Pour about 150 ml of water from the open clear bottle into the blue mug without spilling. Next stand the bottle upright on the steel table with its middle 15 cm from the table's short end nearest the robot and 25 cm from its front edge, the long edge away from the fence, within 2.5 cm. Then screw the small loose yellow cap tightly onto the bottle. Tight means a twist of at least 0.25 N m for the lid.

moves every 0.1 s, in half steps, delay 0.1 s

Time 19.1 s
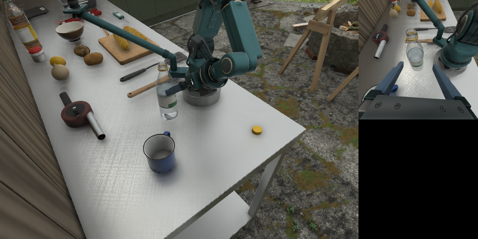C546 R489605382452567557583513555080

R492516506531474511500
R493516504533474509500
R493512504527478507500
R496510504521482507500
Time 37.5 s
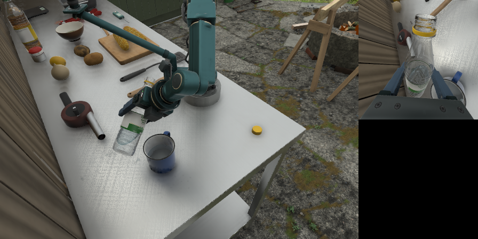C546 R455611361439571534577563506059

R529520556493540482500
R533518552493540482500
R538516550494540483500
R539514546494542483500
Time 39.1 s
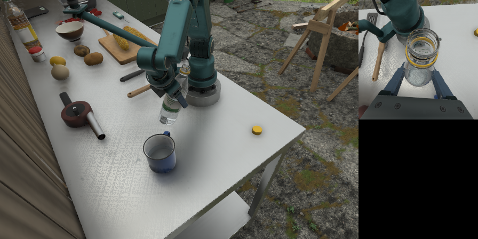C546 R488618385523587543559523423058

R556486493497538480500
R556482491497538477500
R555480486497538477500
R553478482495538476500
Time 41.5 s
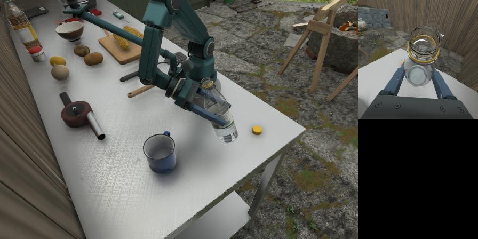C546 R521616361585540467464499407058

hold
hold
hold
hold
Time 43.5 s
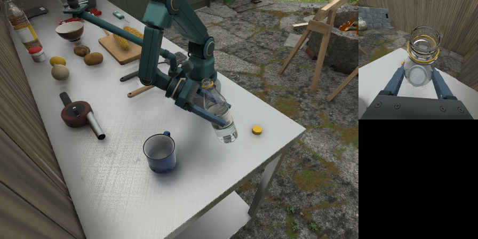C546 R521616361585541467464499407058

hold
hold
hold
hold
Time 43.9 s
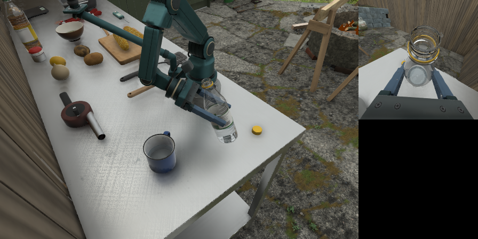C546 R521616361585541467464499407058

hold
hold
hold
hold
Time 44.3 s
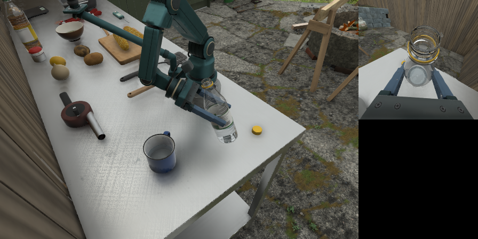C546 R521616361585541467464499407058

hold
hold
hold
hold
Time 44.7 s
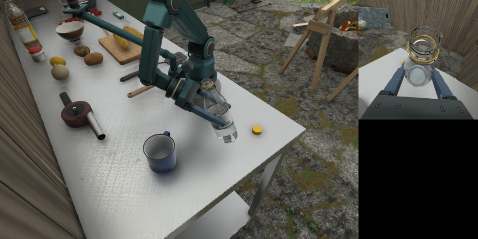C546 R521616361585541467464499407058

hold
hold
hold
hold
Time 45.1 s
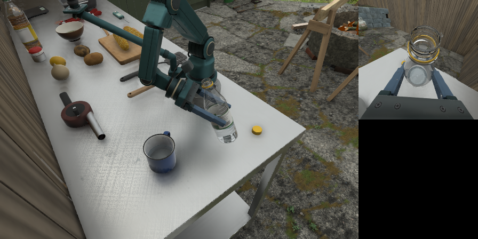C546 R521616361585541467464499407058

hold
hold
hold
hold
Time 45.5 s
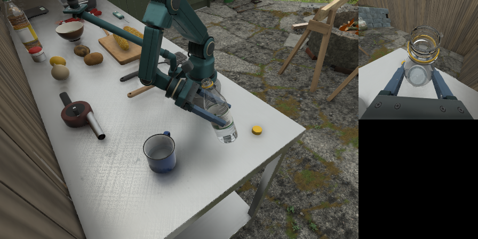C546 R521616361585541467464499407058

hold
hold
hold
hold
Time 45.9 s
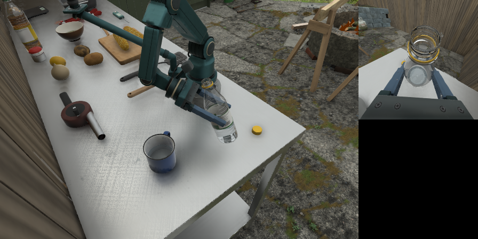C546 R521616361585541467464499407058

hold
hold
hold
hold
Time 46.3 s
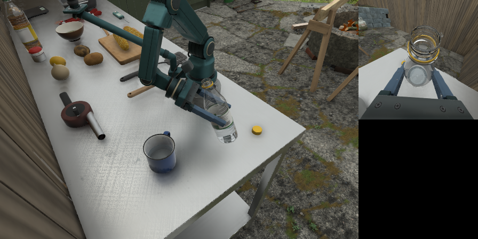C546 R521616361585541467464499407058

hold
hold
hold
hold
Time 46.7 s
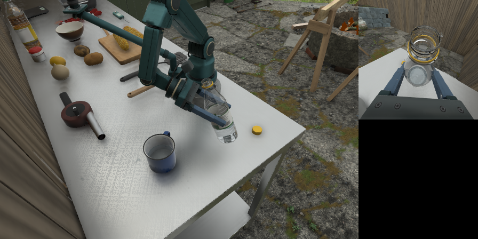C546 R521616361585541467464499407058

hold
hold
hold
hold
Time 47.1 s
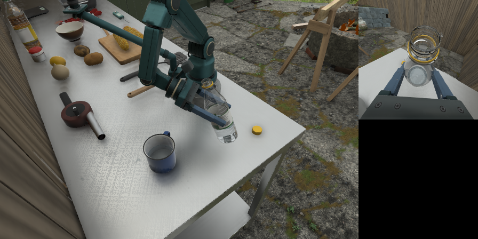C546 R521616361585541467464499407058

hold
hold
hold
hold
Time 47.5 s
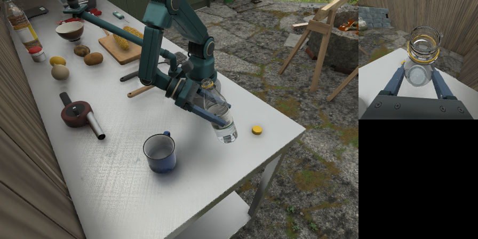C546 R521616361585541467464499407058

hold
hold
hold
hold
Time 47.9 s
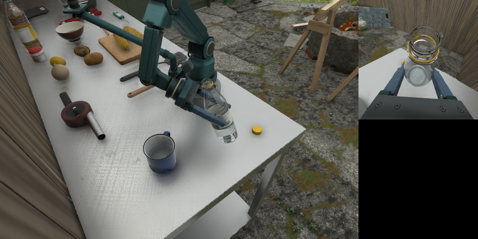C546 R521616361585541467464499407058

hold
hold
hold
R499502501504500510500
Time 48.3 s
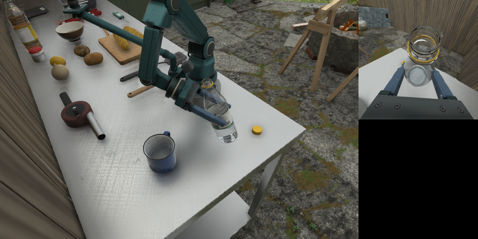C546 R521616361585541467464499407058

R499504501510500521500
R497508503515500531500
R497510503516500535500
R496512501515500537500
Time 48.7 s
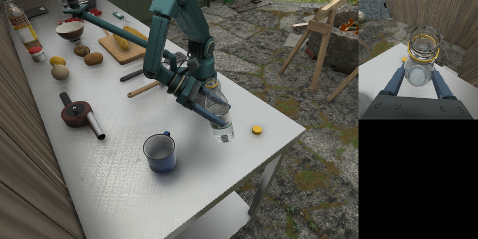C546 R521617362579554470465500406058

R496512501512500534500
R496512501507500524500
R497512500506500514500
R497512500
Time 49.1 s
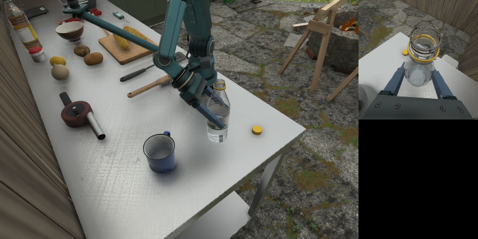C546 R521620362567569475465500406058

R500510500
R500506500
R500502500500500500522
hold
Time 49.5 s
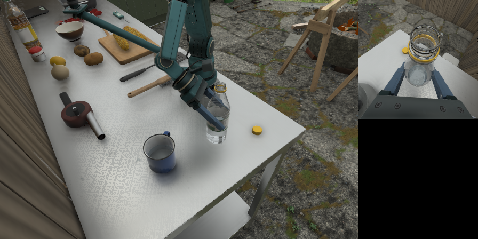C546 R520621362566571475465501407058

hold
hold
hold
hold
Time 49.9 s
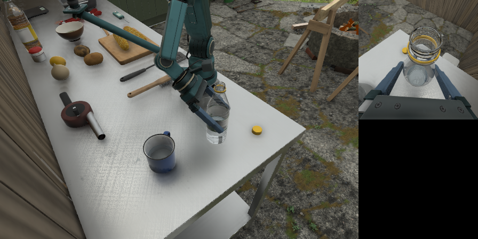C546 R520621362566571475465501406080

hold
hold
hold
hold
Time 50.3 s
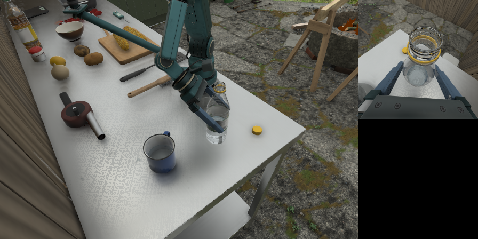C546 R520621362566571475465501406080

hold
hold
hold
hold
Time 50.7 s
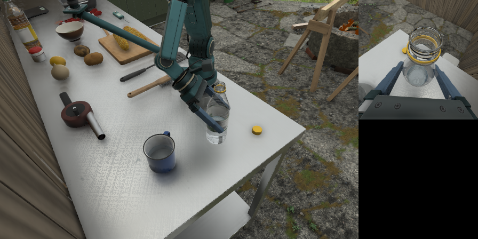C546 R520621362566571475465501406080

hold
hold
hold
hold
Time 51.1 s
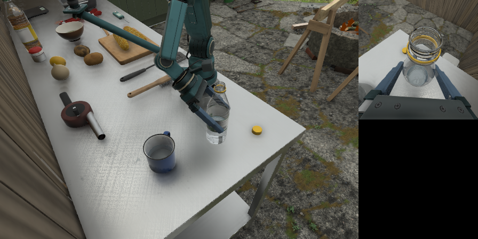C546 R520621362566571475465501406080

hold
hold
hold
hold
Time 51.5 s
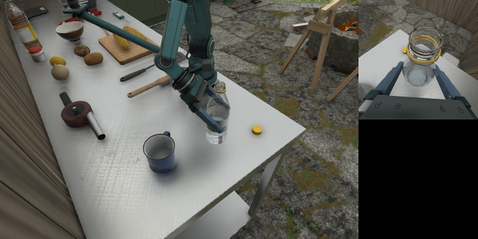C546 R520621362566571475465501406080

hold
hold
hold
hold
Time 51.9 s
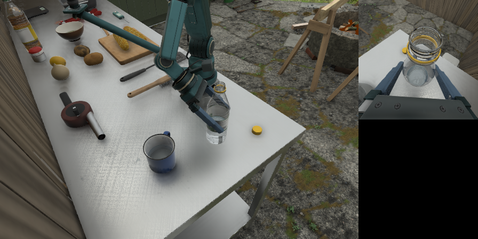C546 R520621362566571475465501406080

hold
hold
hold
hold
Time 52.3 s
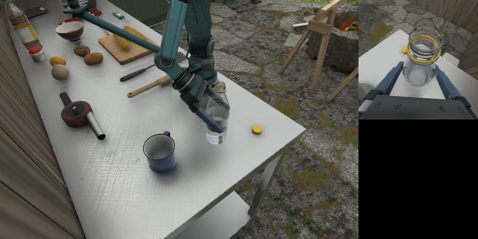C546 R520621362566571475465501406080

hold
hold
hold
hold
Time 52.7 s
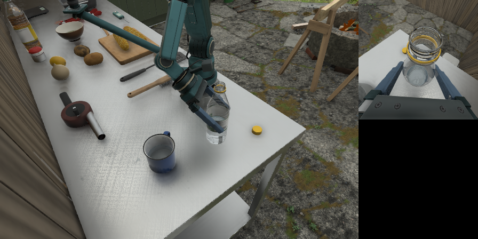C546 R520621362566571475465501406080

hold
hold
hold
hold
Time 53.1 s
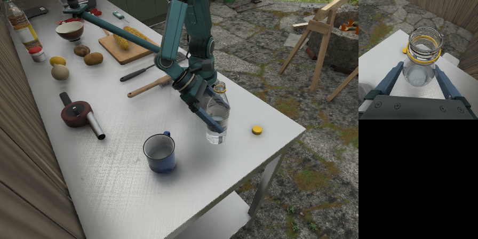C546 R520621362566571475465501406080

hold
hold
hold
hold
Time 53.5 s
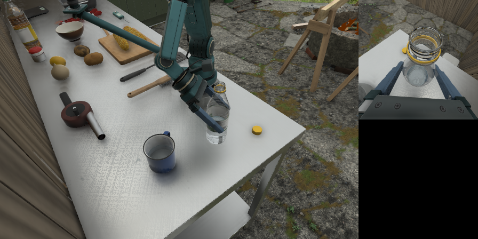C546 R520621362566571475465501406080

hold
hold
hold
hold
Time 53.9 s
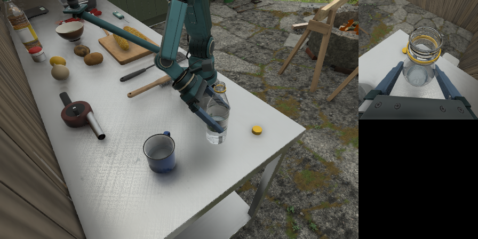C546 R520621362566571475465501406080

hold
hold
hold
hold
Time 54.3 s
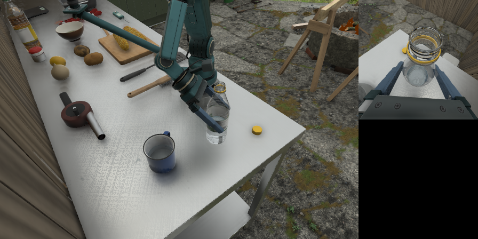C546 R520621362566571475465501406080

hold
hold
hold
hold
